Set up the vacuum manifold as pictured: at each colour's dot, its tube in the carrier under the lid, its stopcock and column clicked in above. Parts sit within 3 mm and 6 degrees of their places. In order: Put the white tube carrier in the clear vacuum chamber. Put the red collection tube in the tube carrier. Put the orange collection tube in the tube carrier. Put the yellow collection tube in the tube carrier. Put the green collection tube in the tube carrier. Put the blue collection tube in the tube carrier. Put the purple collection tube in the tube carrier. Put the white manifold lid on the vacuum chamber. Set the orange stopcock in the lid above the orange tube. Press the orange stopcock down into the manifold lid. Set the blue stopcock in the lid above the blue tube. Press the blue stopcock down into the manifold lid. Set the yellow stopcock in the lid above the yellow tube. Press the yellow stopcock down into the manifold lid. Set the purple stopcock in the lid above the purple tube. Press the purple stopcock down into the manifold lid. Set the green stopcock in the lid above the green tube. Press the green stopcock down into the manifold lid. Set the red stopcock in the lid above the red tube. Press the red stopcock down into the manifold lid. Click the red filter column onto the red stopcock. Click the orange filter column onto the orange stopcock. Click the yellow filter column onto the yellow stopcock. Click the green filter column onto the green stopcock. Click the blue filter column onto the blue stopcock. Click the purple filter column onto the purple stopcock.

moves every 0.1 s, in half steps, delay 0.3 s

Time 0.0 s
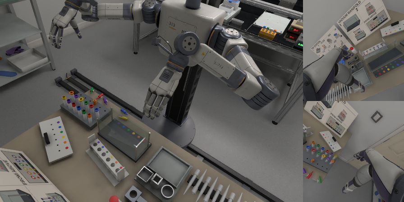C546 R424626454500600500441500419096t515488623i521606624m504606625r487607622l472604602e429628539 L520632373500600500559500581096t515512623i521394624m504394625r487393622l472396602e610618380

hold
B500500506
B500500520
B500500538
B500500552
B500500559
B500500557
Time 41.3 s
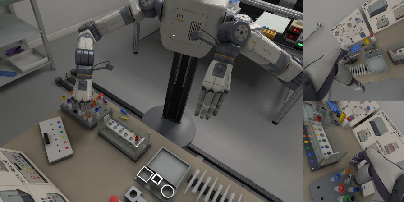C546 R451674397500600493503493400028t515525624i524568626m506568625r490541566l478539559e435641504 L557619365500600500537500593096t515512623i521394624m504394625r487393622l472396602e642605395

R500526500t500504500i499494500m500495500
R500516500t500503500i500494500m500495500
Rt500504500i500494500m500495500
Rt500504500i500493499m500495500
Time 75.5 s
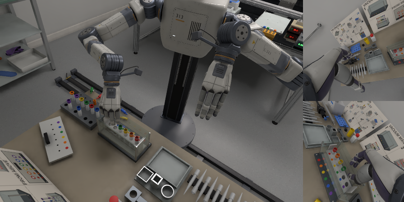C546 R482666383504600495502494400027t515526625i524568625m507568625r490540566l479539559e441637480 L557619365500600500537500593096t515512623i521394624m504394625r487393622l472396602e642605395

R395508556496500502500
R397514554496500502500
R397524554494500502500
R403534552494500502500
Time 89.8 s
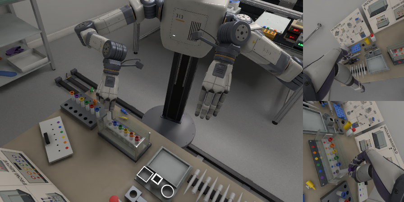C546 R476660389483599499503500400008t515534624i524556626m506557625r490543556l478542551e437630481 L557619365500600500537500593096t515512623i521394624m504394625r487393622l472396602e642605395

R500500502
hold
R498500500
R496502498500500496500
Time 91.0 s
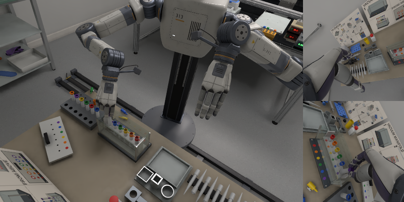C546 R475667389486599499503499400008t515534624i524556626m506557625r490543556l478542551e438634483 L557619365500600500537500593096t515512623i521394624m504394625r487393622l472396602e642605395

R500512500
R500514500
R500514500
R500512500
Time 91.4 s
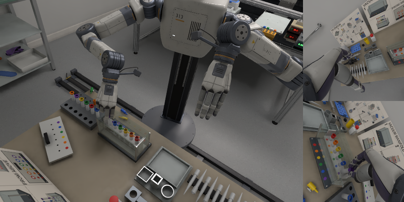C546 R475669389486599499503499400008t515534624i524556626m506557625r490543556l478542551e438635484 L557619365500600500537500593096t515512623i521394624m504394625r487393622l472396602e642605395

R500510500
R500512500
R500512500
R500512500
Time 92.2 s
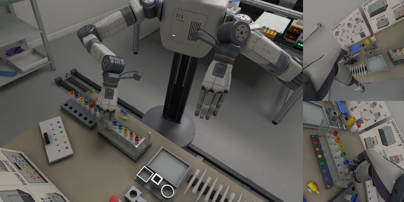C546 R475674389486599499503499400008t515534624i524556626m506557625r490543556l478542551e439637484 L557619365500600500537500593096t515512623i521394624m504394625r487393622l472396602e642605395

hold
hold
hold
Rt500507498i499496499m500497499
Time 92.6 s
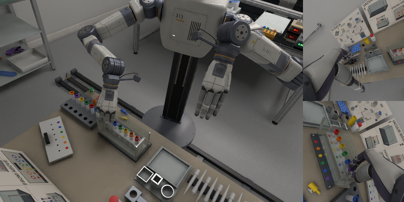C546 R475676389486599499503499400008t515534624i524556626m506557625r490543556l478542551e439638485 L557619365500600500537500593096t515512623i521394624m504394625r487393622l472396602e642605395

Rt501500500i500499500m500499500
Rt500498500i500502500m500502500
R500496500t500496500i500504500m500504500
R500486500t500496500i500505500m500505500
R500474500t500497500m500503500
R500468500
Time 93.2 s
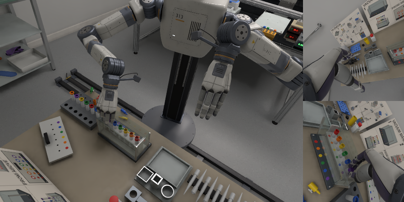C546 R475676389486599499503499400011t515532625i524557626m506558626r490543556l478542551e439638485 L557619365500600500537500593096t515512623i521394624m504394625r487393622l472396602e642605395

R500468500t500501500i500503500m500501500r500499502l500499502
R500480500i499502500r500499504
Rt500502500r500497505l501498505
Ri500500499r500499506l501497504
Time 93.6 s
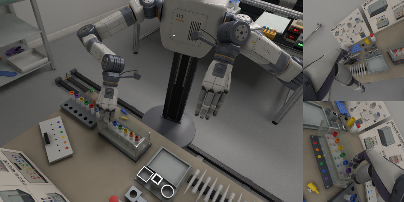C546 R475672389486599499503499400018t515529625i524562626m506562626r490543556l478542551e438636484 L557619365500600500537500593096t515512623i521394624m504394625r487393622l472396602e642605395

Rl501498505
Rr500501503l500499504
R488494497500502500500t500494500i500506500m500506500r500500502l500500502
R467482491500508498500r500500502l500500501
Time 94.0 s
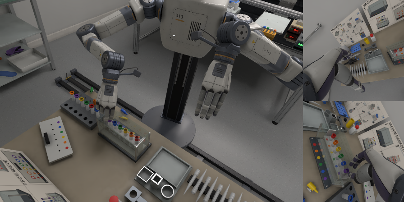C546 R475669389486599499503499400018t515530625i524563626m506563626r490540561l479540555e438635484 L557619365500600500537500593096t515512623i521394624m504394625r487393622l472396602e642605395

R435480481500522496500e490480503
R410492473500540494500r500500501
R392504467498552494500
R386516467498556494500
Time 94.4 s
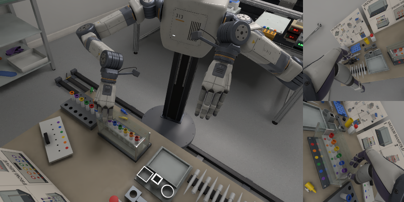C546 R472668388487599499501499400026t515527625i524567625m506567626r490540565l478539559e438634484 L557619365500600500537500593096t515512623i521394624m504394625r487393622l472396602e642605395

R388522469498556494500
R390526469497558494500
R390530469496558496500
R392534469496558496500
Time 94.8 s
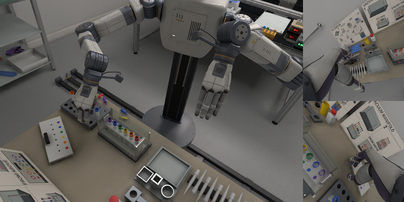C546 R452668382492600503469500405029t515525625i524569625m506569626r490540566l478539559e438633483 L557619365500600500537500593096t515512623i521394624m504394625r487393622l472396602e642605395

R392540469494558496500
R396546467494556498500
R412550473494546500500
R439548483496528500500
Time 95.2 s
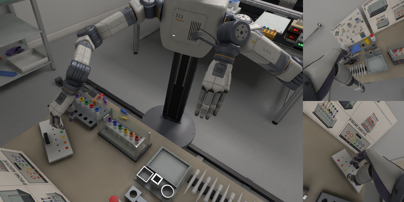C546 R430674377498600503435501424029t515525625i524569625m506569626r490540566l478539559e441634477 L557618365500600500537500593096t515512623i521394624m504394625r487393622l472396602e642605395

R465536491498512502500
R486518495
hold
R500500500
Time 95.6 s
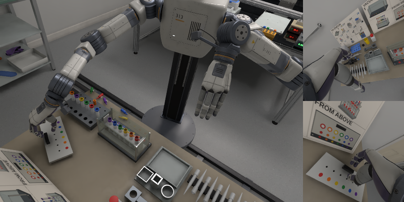C546 R413683372501600500414501448029t515525625i524569625m506569626r490540566l478539559e448634467 L557619365500600500537500593096t515512623i521394624m504394625r487393622l472396602e642605395

hold
R500504500t500506500i500495500m500494499
R498516500e500498498
R498530500500502500500t500506500i500495500m500494500
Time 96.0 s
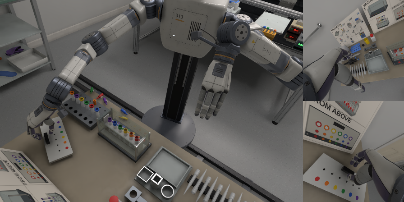C546 R411686371500600500414500449029t515525625i524569625m506569626r490540566l478539559e449634466 L557618365500600500537500593096t515512623i521394624m504394625r487393622l472396602e642605395

R498534500t500505500i500495500m500495500
R502530500t500505500i500495500m500495500
R500518500t500505500i500495500m500495500
Rt500500499i500495500m500495500
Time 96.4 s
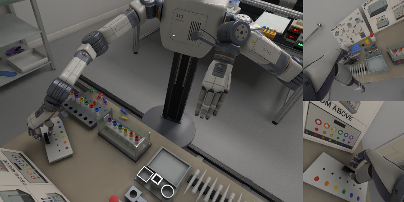C546 R411688371500600500414500450019t515530625i524564625m506563625r490540566l478539559e449634465 L557618365500600500537500593096t515512623i521394624m504394625r487393622l472396602e642605395

Rt500499499m500500499
R500502500t501512496i499496498m499496497r500500499
Rt502523493i498493497m499493496r500500497l501501498
Rt503529489i498490495m499489495
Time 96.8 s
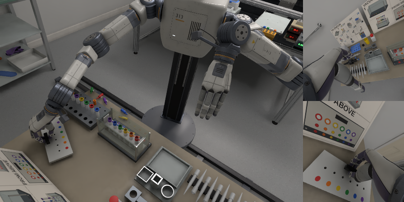C546 R411692371500600500413500450011t515533625i524559626m507559626r490540566l478539559e451636465 L557618365500600500537500593096t515512623i521394624m504394625r487393622l472396602e642605395

Ri498488495r500500497l501501497
Rt503525490m500488495r500500497
Rl500500498
Rr500500497l500500498
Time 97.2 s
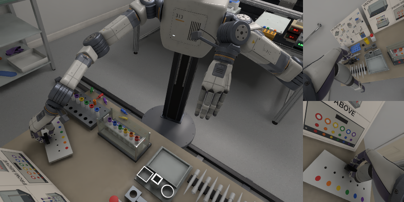C546 R411693371500600500413500450009t515535624i524559625m506559625r490540563l479540557e451636465 L557619365500600500537500593096t515512623i521394624m504394625r487393622l472396602e642605395

hold
Rr500501497l500501498
hold
R500488500r500501498l500501498
R500464500
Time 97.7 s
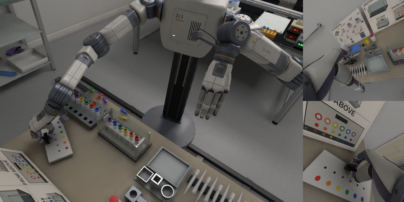C546 R411693371500600500413500450009t516535624i524558625m507558625r490540559l479540554e451636465 L557619365500600500537500593096t515512623i521394624m504394625r487393622l472396602e642605395

R500438500r499501498l500501498
R500420500
R510414501
R528418500
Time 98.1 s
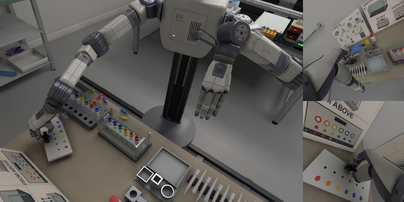C546 R411689371500600500413500450009t516535624i524558625m507558625r490541557l478541552e450635465 L557619365500600500537500593096t515512623i521394624m504394625r487393622l472396602e642605395

R552430498500496498500
R572448500502490498500e489488507
R582462503502486498500
R588468501502484498500
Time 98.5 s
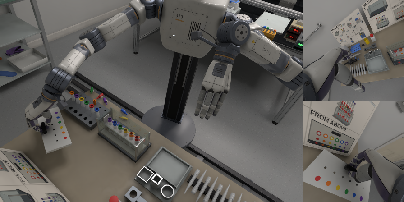C546 R414672371500600500414499450009t516535624i524558625m507558625r490542556l478542551e447631467 L557619365500600500537500593096t515512623i521394624m504394625r487393622l472396602e642605395

R592474502502484496500
R594476500502484496500
R592480500502484496500
R594480500502484498500
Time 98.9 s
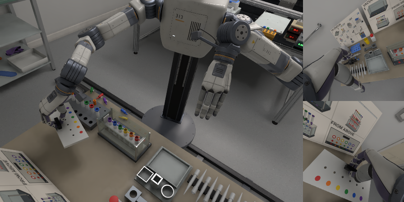C546 R431665371500600500419500442009t516535624i524558625m507558625r490542556l478542551e445630468 L557619365500600500537500593096t515512623i521394624m504394625r487393622l472396602e642605395

R594484502502482498500e511500487
R594486502502482498500e513500485
R592488502502484496500e515500483
R594490502502484496500
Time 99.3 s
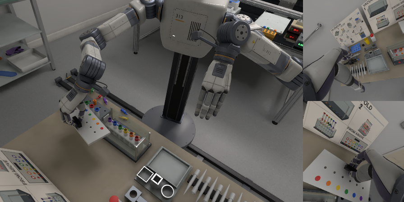C546 R450661371501600502426502433009t516535624i524558625m507558625r490542556l478542551e447631466 L557619365500600500537500593096t515512623i521394624m504394625r487393622l472396602e642605395

R594494502502484498500
R594498502502484498500
R586508501502486498500
R568518500502490498500
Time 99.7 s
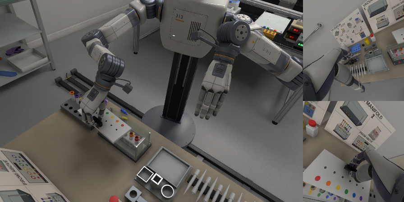C546 R468659371503600503434504425009t516535624i524558625m507558625r490542556l478542551e450631463 L557619365500600500537500593096t515512623i521394624m504394625r487393622l472396602e642605395

R542520501
R520512502
hold
hold
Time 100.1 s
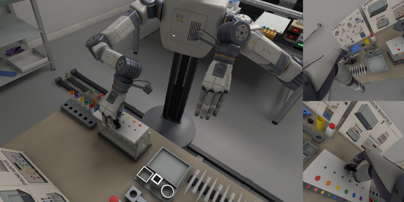C546 R484661371503600504441505420009t516535624i524558625m507558625r490542556l478542551e455634459 L557619365500600500537500593096t515512623i521394624m504394625r487393622l472396602e642605395

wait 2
R498502498504500500500
R498506498506500502500
R500510498
R502510500502498502500
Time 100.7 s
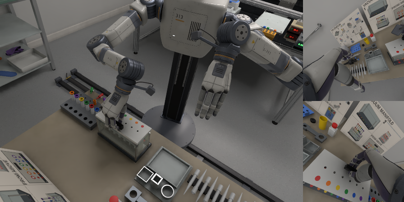C546 R486662371503600504441505420009t516535624i524558625m507558625r490542556l478542551e457635458 L557619365500600500537500593096t515512623i521394624m504394625r487393622l472396602e642605395

R502510500
R500510500
R500510500
R500510500
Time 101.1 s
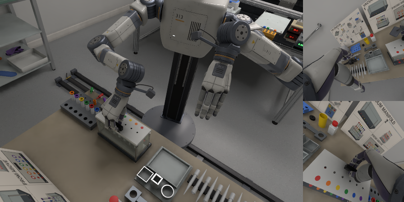C546 R485664371502600507441507420009t516535624i524558625m507558625r490542556l478542551e457635457 L557619365500600500537500593096t515512623i521394624m504394625r487393622l472396602e642605395

hold
hold
hold
R500502500t502520493i498492497m499491496r500501500
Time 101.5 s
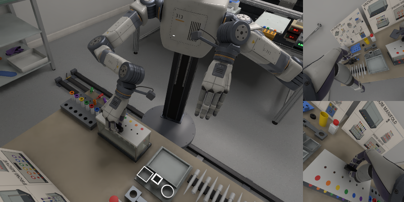C546 R485666371502600507441507419009t516535624i524558625m507558625r490542556l478542551e458636458 L557619365500600500537500593096t515512623i521394624m504394625r487393622l472396602e642605395

Rt501507498i499497499m499497499
Rt500499500i500501500m500501500r500499500
Rt500497500i500503500m500503500r500499500
Rt500495500i500505500m501505500
Rt500492499i500509500m500509500r500499504l500498504
Rt500494499i500506500l500499503
Rt500497500m499504500r500499507l501498506
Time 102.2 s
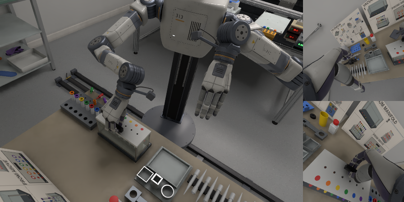C546 R485667371502600507441507419014t516532625i524560625m507560625r490542556l478542551e458636458 L557619365500600500537500593096t515512623i521394624m504394625r487393622l472396602e642605395

Rl501500503
Rt500501500r500499503l500500503
Rr500500502l500500502
Rr500500502
